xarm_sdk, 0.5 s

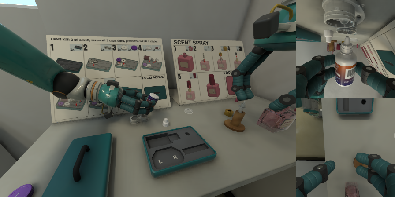R 313 -289 131, -1 0 -100, 100 6 -1, 32, tips 0 -25 145, 12 24 147, -12 24 147. L 467 -95 66, -13 -95 -27, 99 -14 0, 26, tips 0 21 145, 12 -21 146, -12 -22 147. Base. Head -14 26. Camera 194 -23 216, 87 -22 -44, -25 -97 0
right.set_servo_cartesian([313.2, -288.5, 130.6, -179.7, -0.1, 93.2])
right.set_gripper_position(216)
right.move_thumb(0.0, -25.1, 145.5)
right.move_index(11.5, 24.0, 146.7)
right.move_middle(-11.5, 24.0, 146.7)
left.set_servo_cartesian([467.2, -95.0, 66.4, -179.9, 74.1, 82.1])
left.set_gripper_position(173)
left.move_thumb(0.0, 21.4, 144.9)
left.move_index(11.5, -21.2, 146.4)
left.move_middle(-11.5, -21.6, 146.5)
base.move(0.0, 0.0, 0.0)
head.move(-14.2, 25.8)

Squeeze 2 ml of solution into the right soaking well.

right.set_gripper_position(217)
right.move_thumb(0.0, -25.9, 145.5)
right.move_index(11.5, 24.1, 146.7)
right.move_middle(-11.5, 23.7, 146.5)
left.set_servo_cartesian([467.2, -95.0, 66.4, -180.0, 74.1, 82.1])
left.set_gripper_position(75)
left.move_thumb(0.0, 9.3, 140.6)
left.move_index(11.5, -11.9, 143.4)
left.move_middle(-11.5, -12.3, 144.1)
head.move(-14.3, 25.7)
